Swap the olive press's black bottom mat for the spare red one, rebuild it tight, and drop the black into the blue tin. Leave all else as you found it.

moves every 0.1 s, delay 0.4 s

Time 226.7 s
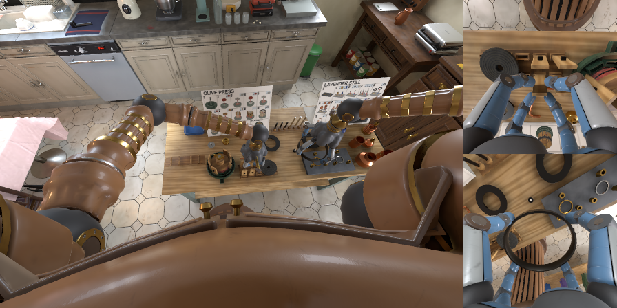C565 R601683341500600500537500407140t500421679i579500679m500580679r420500679e658543289 L526714336500600500438500422034t500527679i527500679m500473679r474500678e426612338

Lt500495500i495500500m500505500r504500500
Lt500495500i495500500m500505500r505500500
Lt500495500i495500500m500506500r505500500
Lt500499499i498500499m500502499r501500499
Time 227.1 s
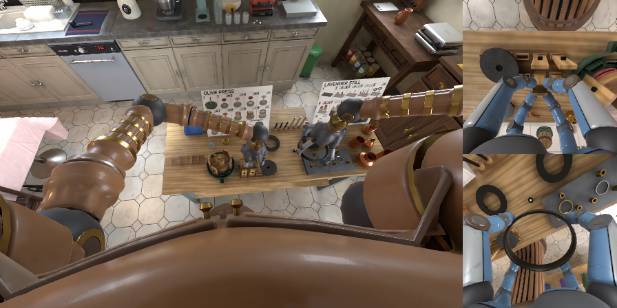C565 R601683341500600500537500407140t500421679i579500679m500580679r420500679e658543289 L526714336500600500438500422023t500521679i522500679m500478679r478500679e426612338

Lt500489493i483500490m501517489r516501490
Lt500478485i469499478m501531477r530501478
Lt500472480i462498470m502539469r538502471
Li468496474m504536472r534504474
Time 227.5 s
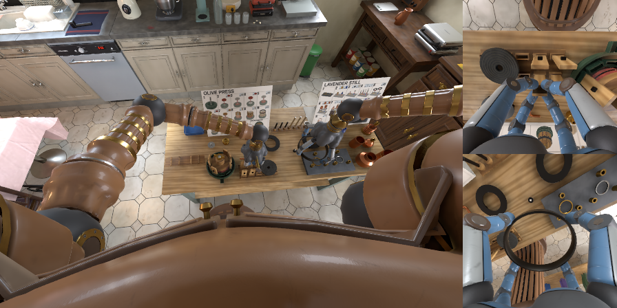C565 R601683341500600500537500407140t500421679i579500679m500580679r420500679e658543289 L526714336500600500438500422014t500516680i517500680m500482680r481500679e426612338

Lt500475482r533505475
Li469495475m505535472r533506475
Li469494476
hold
Li469493476m506535473r533507475
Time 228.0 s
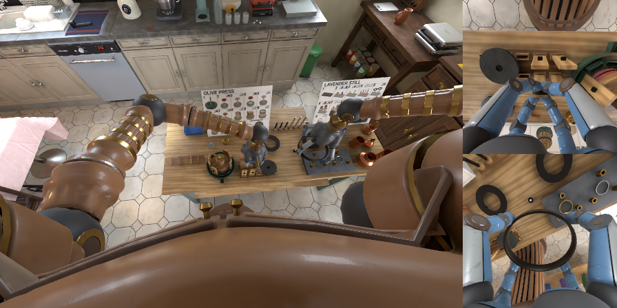C565 R601683341500600500537500407140t500421679i579500679m500580679r420500679e658543289 L526714336500600500438500422006t500513677i511503676m497487676r486497676e426612338

hold
L499496499t499475482r533508475
L499492499
L499483499t499475482i470492476m507535472r533509475
L499471499
L499460498t499475482i470491476r533510475e499478509
L499452498
L499447499t499475482i470490476r533511475
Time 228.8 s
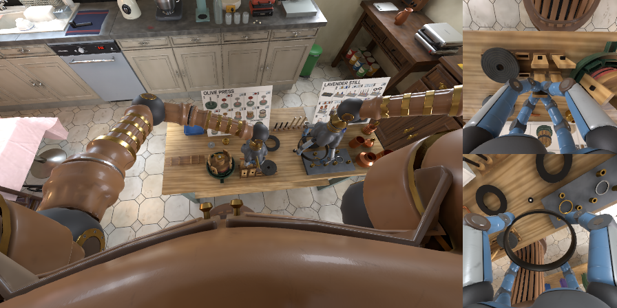C565 R601683341500600500537500407140t500421679i579500679m500580679r420500679e658543289 L526712336500600500438500422006t500513677i511503676m497487676r486497676e426611339

L497446499499499501500e497475508
L489451502497496500500t499475482i470489476m508535472r533512475e489476506
L476459507495491499500t499475481e473482501
L463469512493487499500t499475481r533513474e460490495
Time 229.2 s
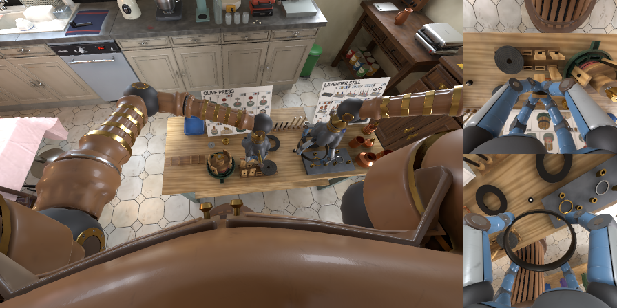C565 R601683341500600500537500407140t500421679i579500679m500580679r420500679e658543289 L526693336501600500438501422006t500513677i511503676m497487676r486497676e424603342

L453478514491485500500t499475481i470488476m509535472e453495490
L449485515490484500500t499475482r532514475e452499486
L448489516490484500500t499475482e453501483
L448492516491484501500t498475482i470487476r532515475e457500482
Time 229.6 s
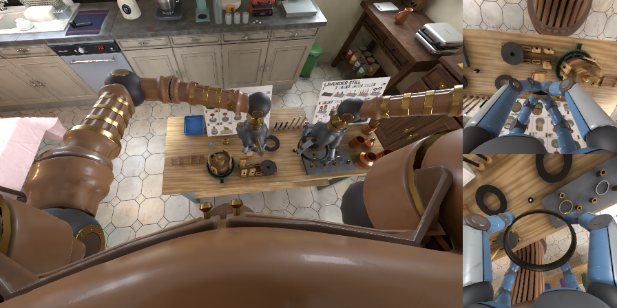C565 R601683341500600500537500407140t500421679i579500679m500580679r420500679e658543289 L518673338502600496445498416006t500513677i511503676m497487676r487497676e415593344

L448494516491484502500t498475481e460500481
L448498516490485502500t498474481i470486476m510535472r532516474e465501481
L448503516490485503500t498474481
L455513514492486503500t498474481
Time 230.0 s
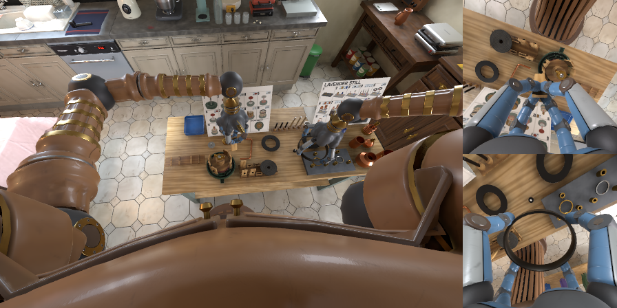C565 R601683341500600500537500407140t500421679i579500679m500580679r420500679e659543289 L497667344505598483467485407006t500513677i511503676m497487676r486497676e394592337

L468528510494490502500t498474481i470485476r532517474
L481541504496494502500t498474481e500519493
L493549501t498474481m511535472r532518474e507521497
L499552500t498474481i470484476e511525497
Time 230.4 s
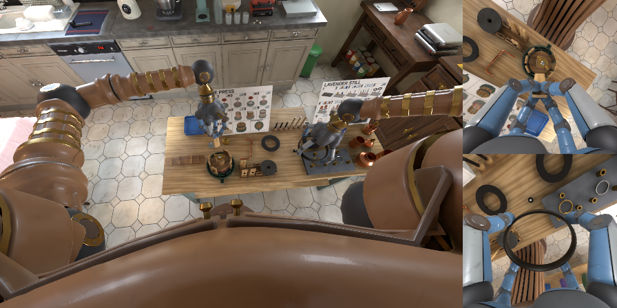C565 R602683341500600500537500407140t500421679i579500679m500580679r420500679e659543289 L475667352508595470490471405006t500513677i511503676m497487676r486497676e377593328

L500551499t498474481r532519474e511525496
L499542498501500500500t498474481e510520497
L498529498t498474481i470483476m512535472e507514498
L499515499t498474481r532520474
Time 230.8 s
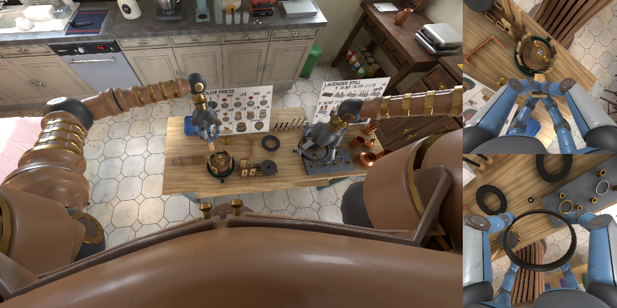C565 R602683341500600500537500407140t500421679i579500679m500580679r420500679e659543289 L468687354509593466498466406006t500513677i511503676m497487676r486497676e374601323

L499505499t498474481
Lt498474481i470482476
Lt497474481r532521474
L499499499t497474481
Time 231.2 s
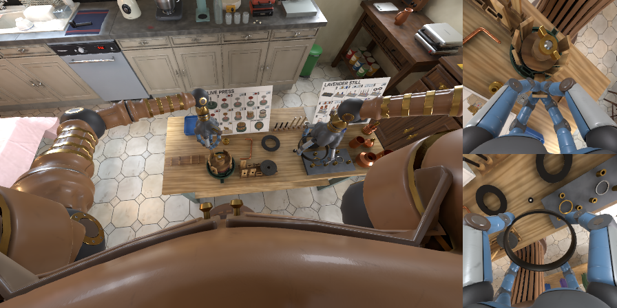C565 R602683341500600500537500407140t500421679i579500679m500580679r420500679e659543289 L468703354508593465498465406006t500513677i511502676m497487676r486497676e378610322

L500500498t497474481m513535472
L501503497t497474481i470481476
L501504497t497474480i470481475m513535471
L500504498t497474480i470480475
L500503499t497474480m514536471
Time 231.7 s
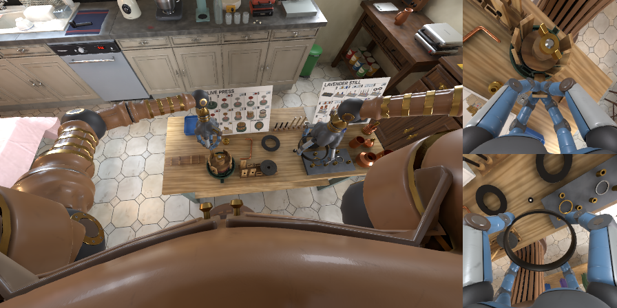C565 R602683341500600500537500407140t500421679i579500679m500580679r420500679e659543289 L468704354508594466498466406006t500513677i511502676m497487676r486498676e378611322

L499502502t497474480
L499500504t497474480
L500500504t497474481i470479475
L498500500504500498500t497474481
